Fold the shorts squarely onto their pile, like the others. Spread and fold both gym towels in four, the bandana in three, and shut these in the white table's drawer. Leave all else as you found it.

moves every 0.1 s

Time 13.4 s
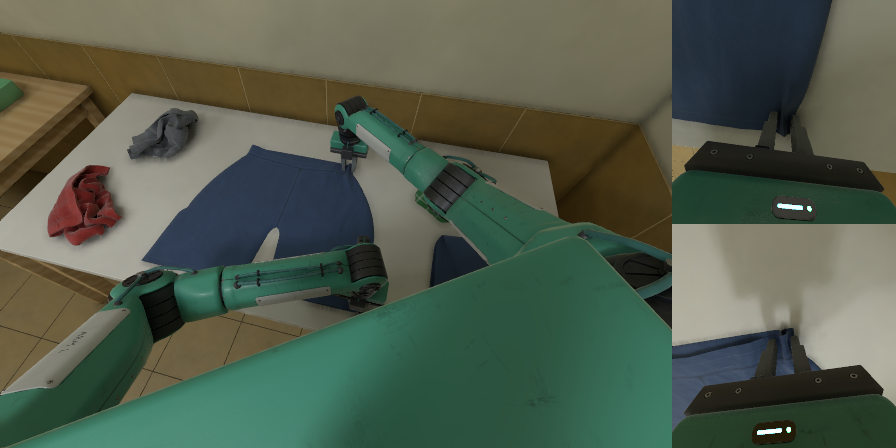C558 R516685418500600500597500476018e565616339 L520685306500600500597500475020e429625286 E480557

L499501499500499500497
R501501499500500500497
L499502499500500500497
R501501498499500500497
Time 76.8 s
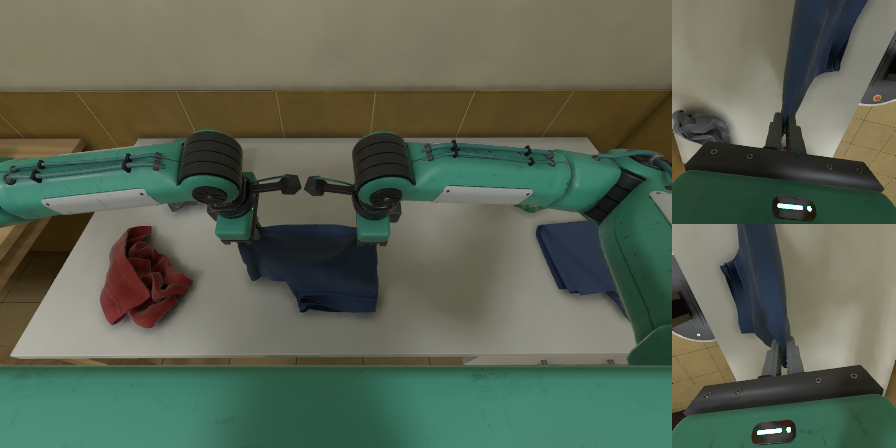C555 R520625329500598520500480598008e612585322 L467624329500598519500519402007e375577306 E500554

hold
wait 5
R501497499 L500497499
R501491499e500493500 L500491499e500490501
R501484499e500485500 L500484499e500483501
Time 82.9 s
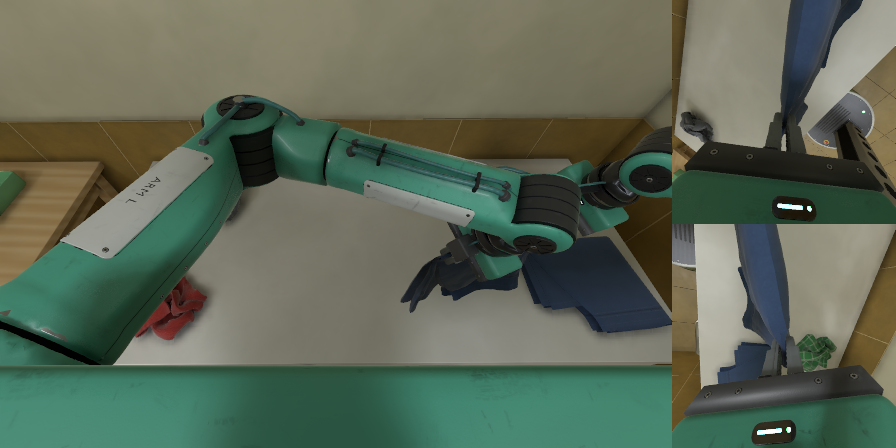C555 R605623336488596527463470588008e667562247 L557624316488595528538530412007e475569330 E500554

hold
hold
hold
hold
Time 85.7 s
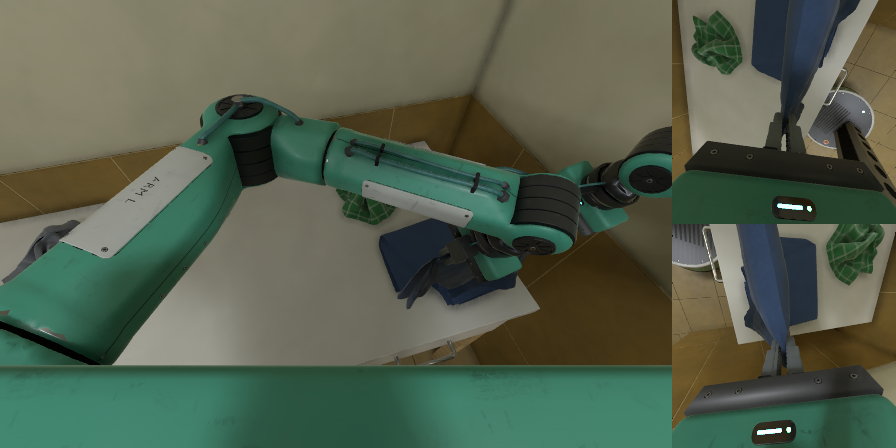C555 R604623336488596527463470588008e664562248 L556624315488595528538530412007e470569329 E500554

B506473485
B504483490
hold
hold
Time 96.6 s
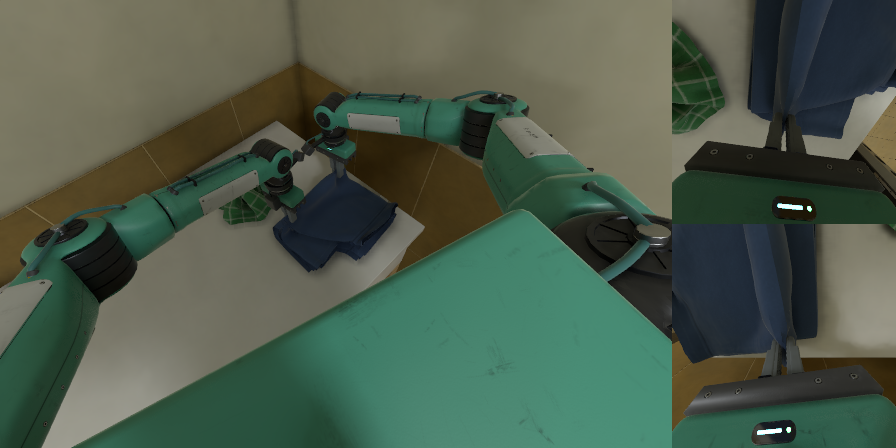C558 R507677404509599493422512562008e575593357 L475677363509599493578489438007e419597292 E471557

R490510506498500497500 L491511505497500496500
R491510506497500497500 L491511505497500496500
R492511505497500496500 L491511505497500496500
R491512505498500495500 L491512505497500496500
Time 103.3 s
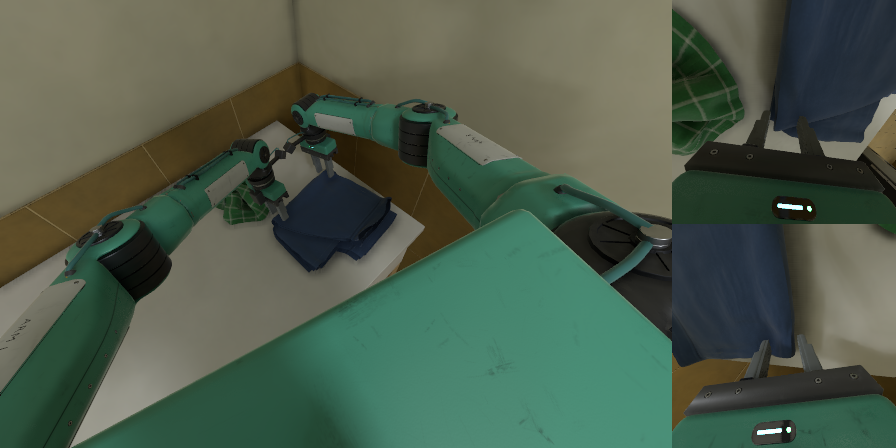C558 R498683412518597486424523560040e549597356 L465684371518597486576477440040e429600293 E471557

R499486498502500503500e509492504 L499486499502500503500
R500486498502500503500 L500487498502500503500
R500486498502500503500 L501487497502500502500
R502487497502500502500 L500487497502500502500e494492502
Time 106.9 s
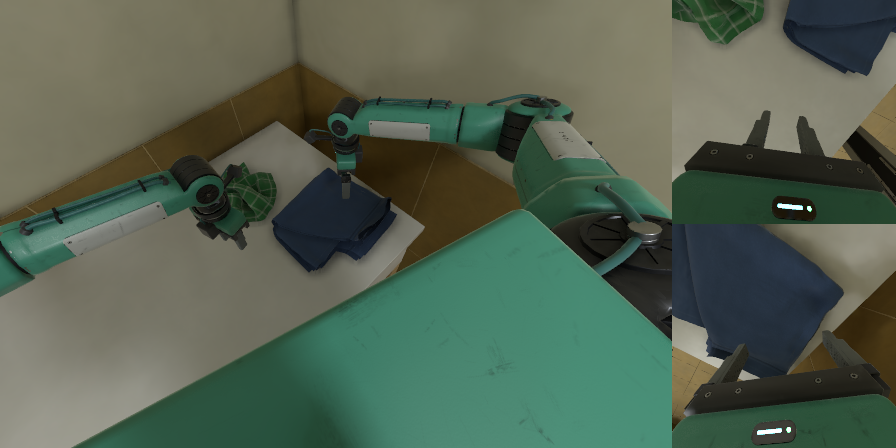C558 R513671392501600498498502600110e594592352 L445659333502600499587497451040e378586270 E471557

R505505489501514500500 L485496480500498500500
R505505489500514500500 L485496480500498500500
R505505489500514500500 L484496480500497500500
R505505489501514500500 L484496480500497501500
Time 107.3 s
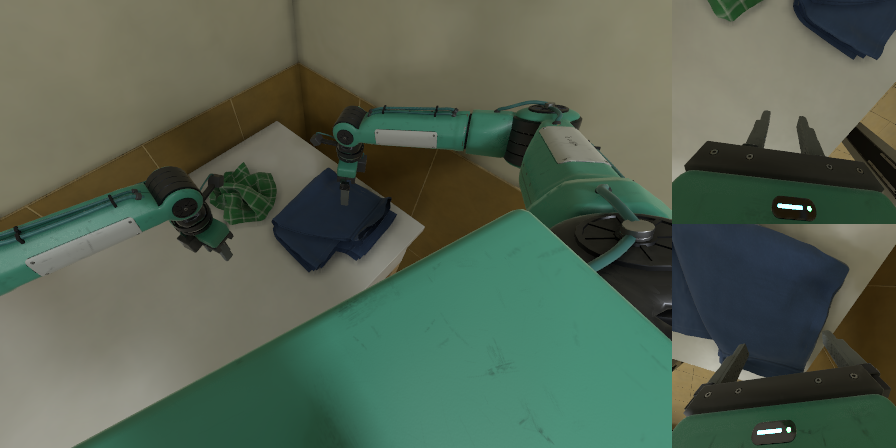C558 R515674388500600499520501598110e597593351 L439658325503600499589497454040e371585261 E471557

R506506489501515500500 L485496480500498501500
R506506489501514500500 L485496480500498500500e487494483
R506506488500513500500e504501498 L484496481500497500500
R505507489500511500500 L484496481500497500500
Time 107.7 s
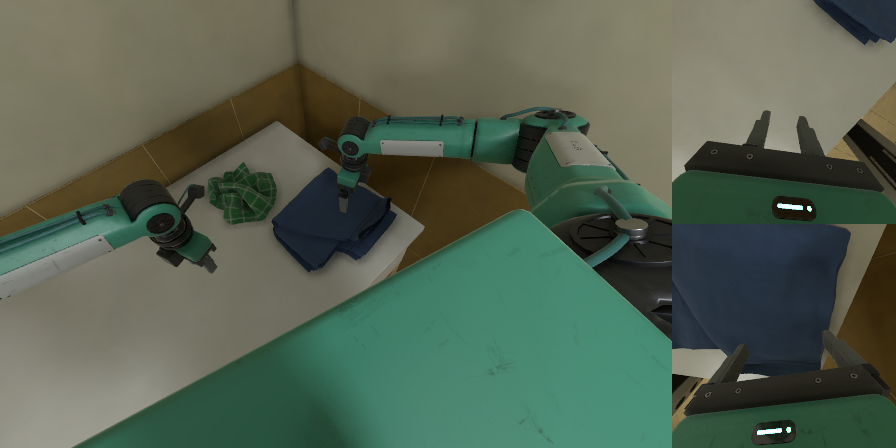C558 R518677383500600500541500591110e600594349 L432656317502600500591498458040e365583253 E471557

R504509489500509500500 L485496480500498500500
R505512488500509500500 L485496480500498500500
R506513487500509500500 L485495480500497501500
R507513488500508500500 L485495480
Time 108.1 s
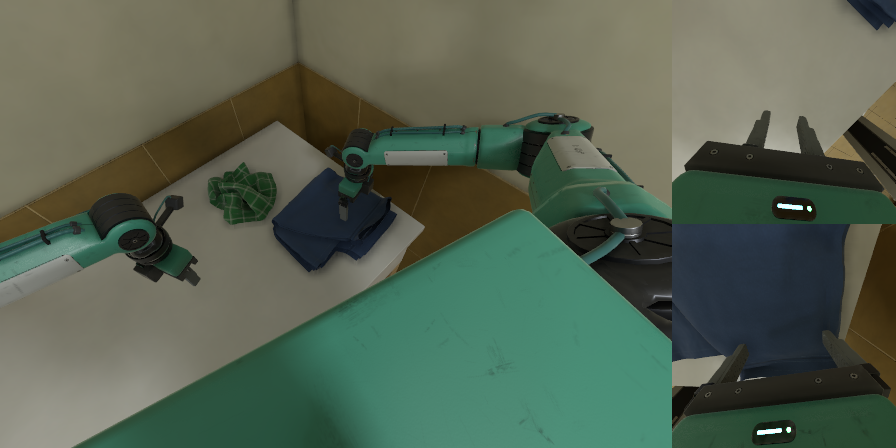C558 R520682378500600500553500585110e603596347 L425654309501600500592499461040e360581244 E471557

R507513488500508500500 L485496481500498500500
R508510487500507500500 L485496481500497500500
R510507487500505500500 L484496480500497501500
R513505487 L485496480500498501500e492492479
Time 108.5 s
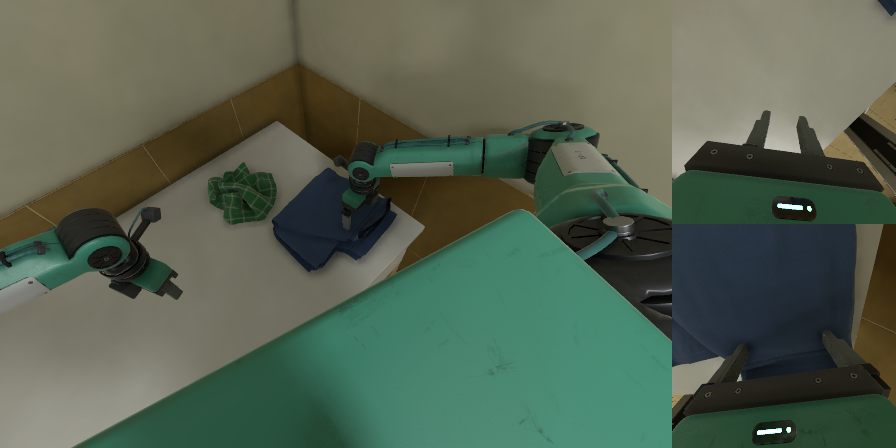C558 R524687373500600500562500579110e606598344 L419653301501600500594499465040e356580233 E471557

R516505487 L485496480500498500500
R517505487 L485496481500497500500
R516505487 L485496481500497500500
R515506487 L485496481500498500500
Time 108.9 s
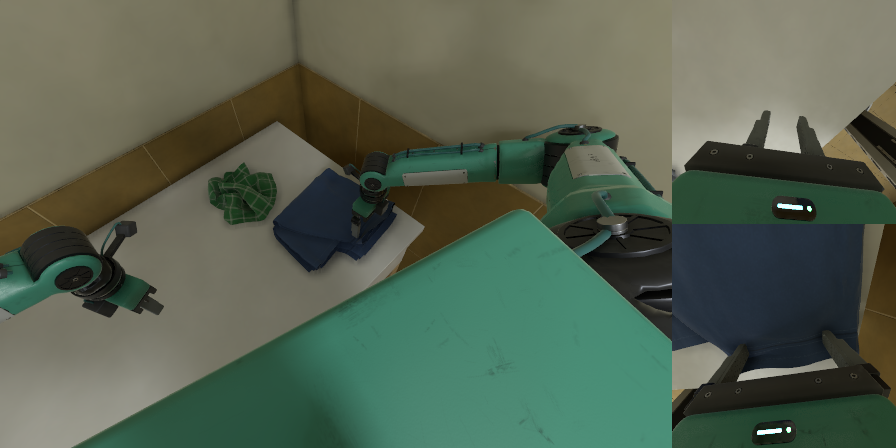C558 R531689368500600500562500578110e612597341 L412652293501600500595500468040e353577223 E471557

R514506488 L486496482500498500500
R509505492 L492497488
R504502496
hold
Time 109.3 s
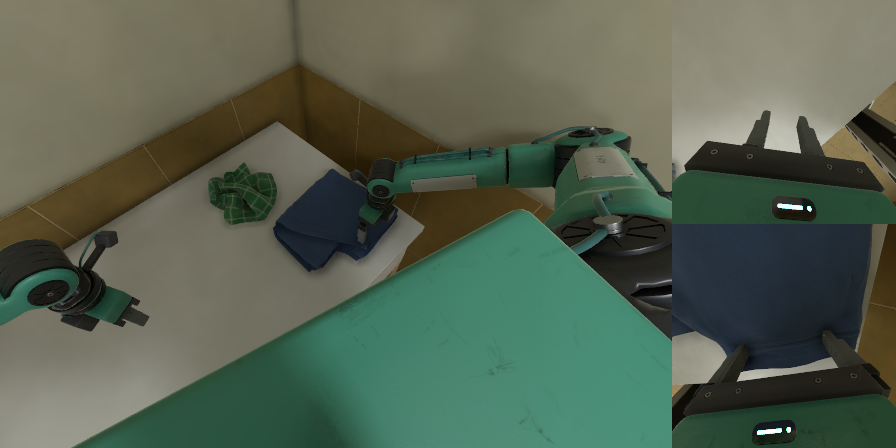C558 R534691366500600500562500578110e615596340 L408651288501600501595499470040e351576216 E471557

hold
hold
hold
hold
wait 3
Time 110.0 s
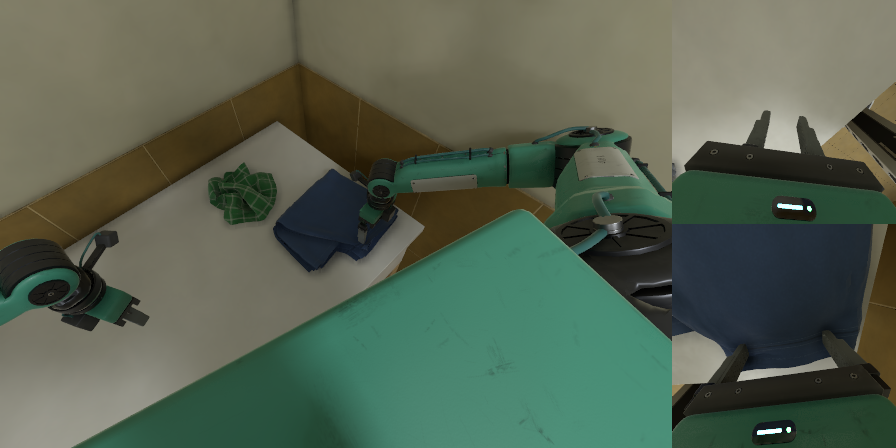C558 R534691365500600500562500578110e615596339 L408651288501600500595499470040e351575216 E471557

L500500500
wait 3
L501499499
hold
hold
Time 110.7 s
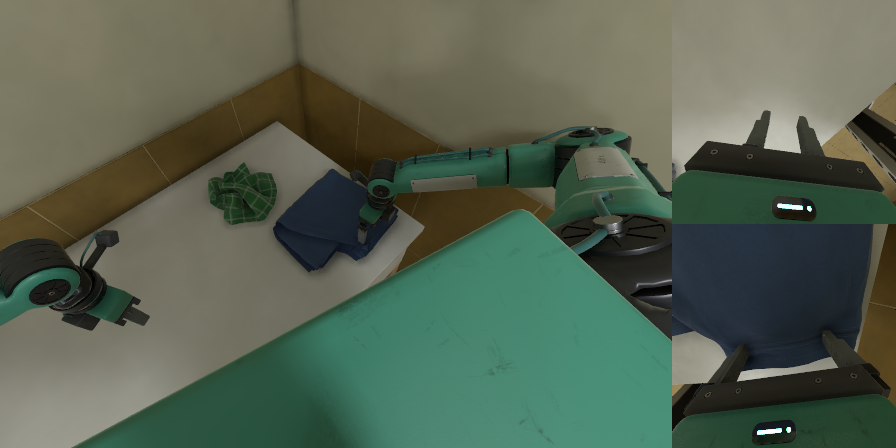C558 R534691365500600500562500578110e615596340 L408651288501600500595499470040e351576216 E471557

R501486499500500500460
R501473499500500500490
R500470500500500500490
R500475499501499500460
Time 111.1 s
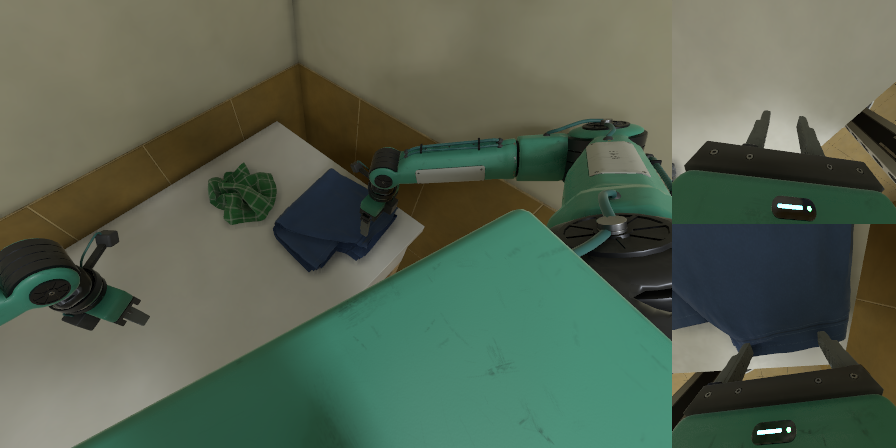C558 R534681365500600500562500579086e617592339 L408651288501600500595500470040e351576216 E471557

R500480500503494500460
R500485501506489500460
R501488502508486499476
R501488502508485499500
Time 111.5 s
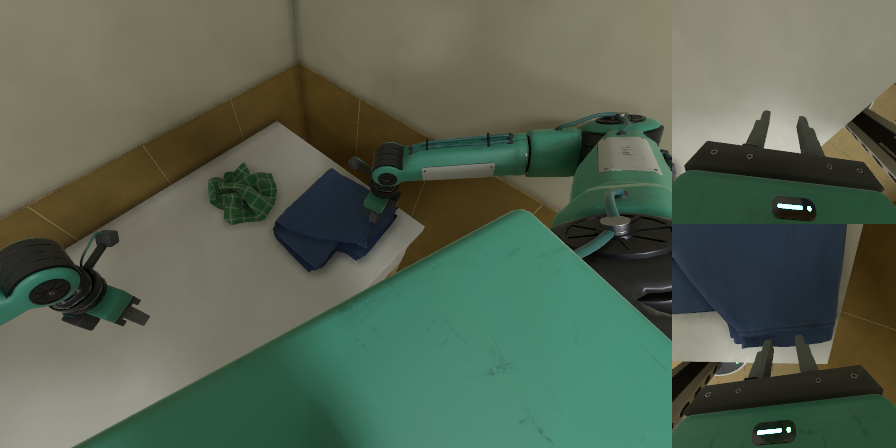C558 R535675366500600510547492588032e620589339 L408651288501600500595499470040e351576216 E471557

R501488502508486500500
R501489503508486500500
R502490503508485500500
R502490503508485500500e506490499
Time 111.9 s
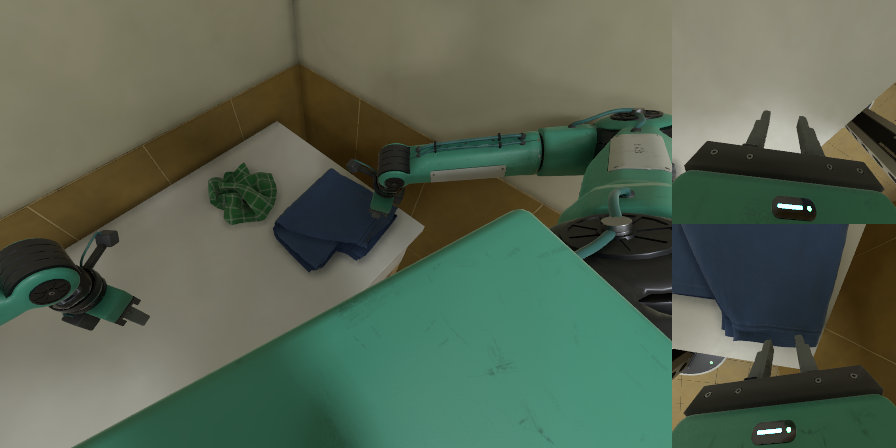C558 R535670368496598521527481594032e623586338 L408651288501600500595499470040e351576216 E471557

R503490504508486499500
R503490504508486499500
R503491504507486500500
R504492504507485500500
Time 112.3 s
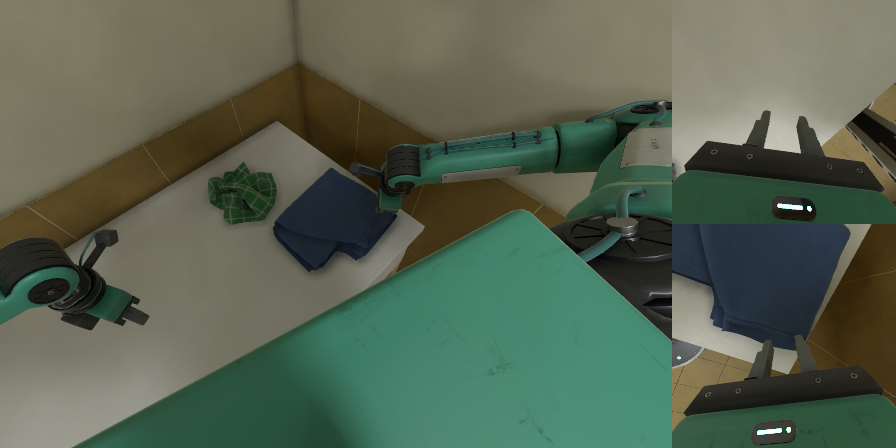C558 R536666370491595531506470595032e626582336 L408650288501600500595499470040e351575216 E471557

R504493505508485500500
R504493505508486500500
R504493505508486500500
R505494505508486499500
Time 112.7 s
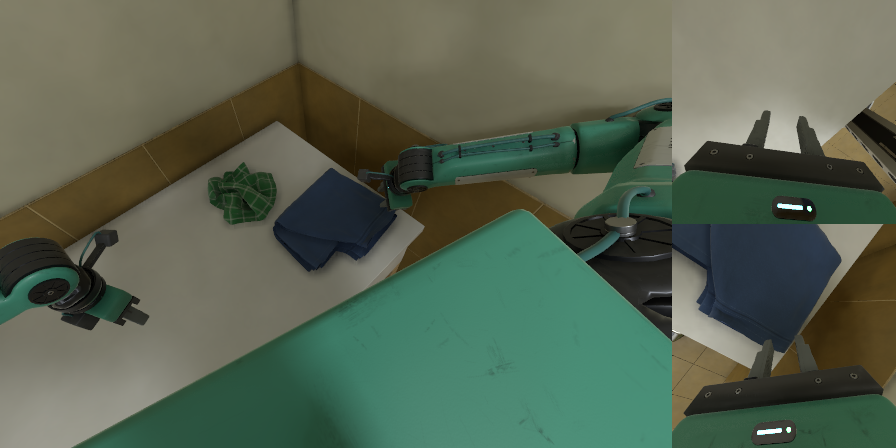C558 R538664373484591539485459590032e630578333 L408650288501600500595499470040e351575216 E471557

R505494505508485499500
R505495506508485500500
R504495506508486500500
R505496506508486500500
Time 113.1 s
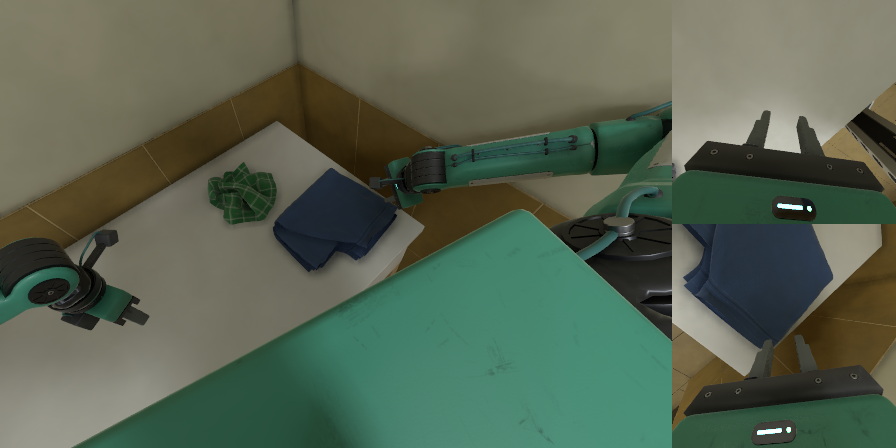C558 R540662376475586545465449579032e634574329 L408650288501600500595500470040e351575216 E471557

R505497506508486500500
R506497505507487500500
R504498503504491500500
R502499501502497500500
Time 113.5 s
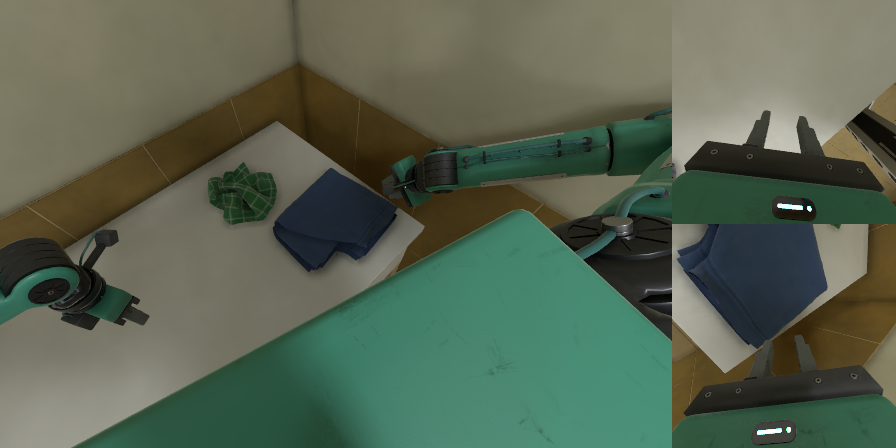C558 R542661378468582547453443568032e637571326 L408650288501600500595500470040e351575216 E471557

hold
hold
hold
hold
B498501501
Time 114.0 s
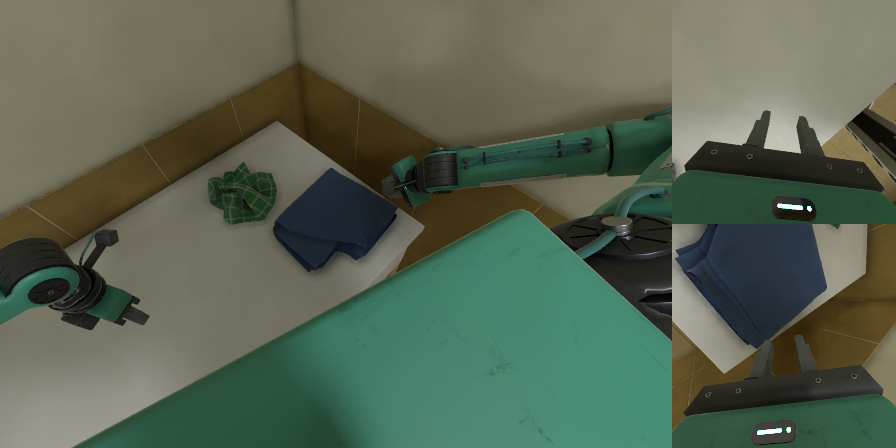C558 R542661378468582548454442567032e637571326 L408650288501600500595500470040e351575216 E471557

B490503503
B480506507
R500497495 B470510511
B460513514
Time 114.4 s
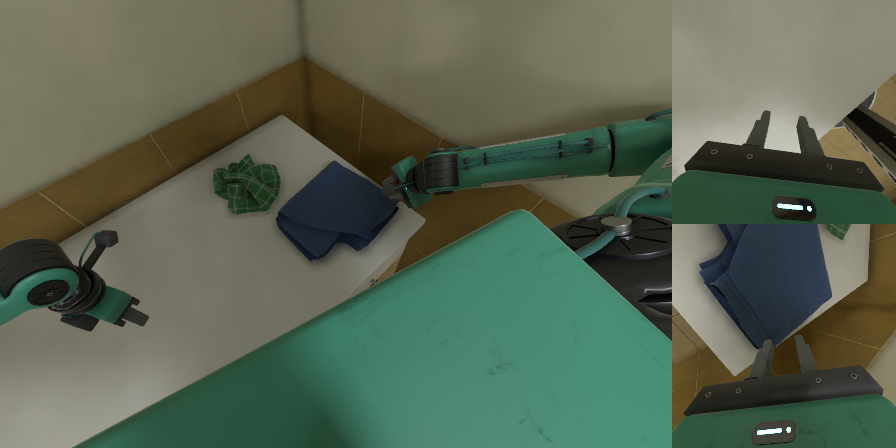C558 R542661377468582547454443568032e638571326 L408650287500600500595500470040e351575218 E471557

B452515517
R500498498 B446517520
B441518521
B439519522
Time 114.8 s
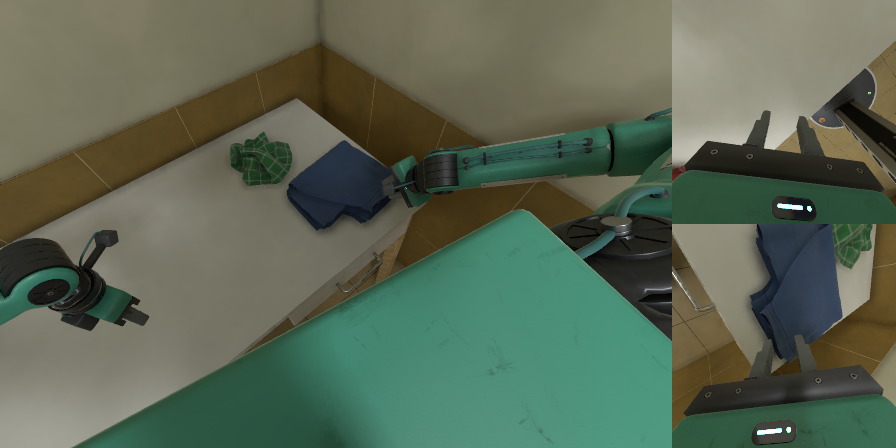C558 R542661378468582548454443568032e638571328 L408650288501600500595499470040e351575221 E472557

B438519523
B438519523
B440518521
B446517519
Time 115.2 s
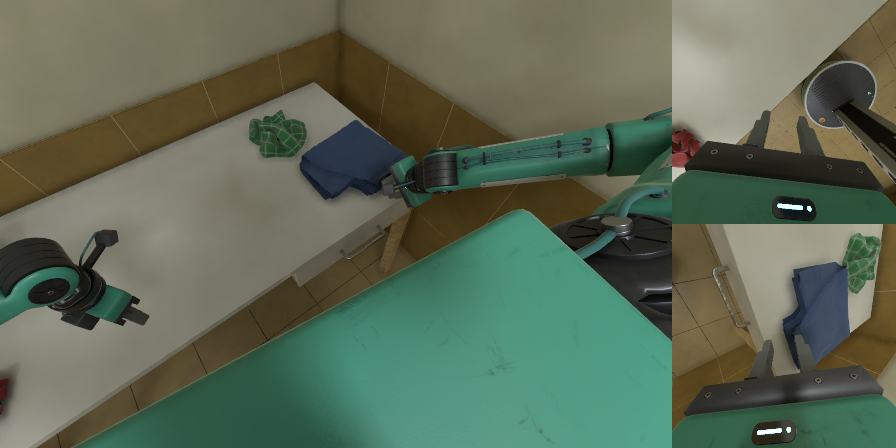C558 R542661378468582548454442567032e638572329 L408650289501600500595500470040e351576221 E472557

B452515518
B459513515
L500500501 B468510511
B477507508
